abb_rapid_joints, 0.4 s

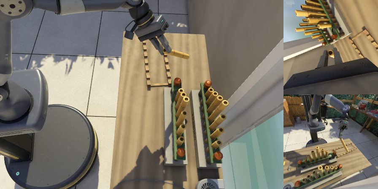R joints -17 41 64 135 -58 -23, 686 51 257, 52 -47 -72, -65 34 -68, 20. Torso joints 478. Base. Camera 508 -436 903, 9 44 -89, 99 -15 3
MoveAbsJ [-16.8,40.5,63.8,135.5,-58.2,-23.3], vmax, fine, tool0;
g_MoveTo 20.4;
Set_torso [478.5];
Set_base [0.0,0.0,0.0];

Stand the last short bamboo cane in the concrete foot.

MoveAbsJ [-14.1,43.4,53.8,138.1,-67.7,-47.5], vmax, fine, tool0;
g_MoveTo 0.0;
Set_base [0.1,0.1,0.0];
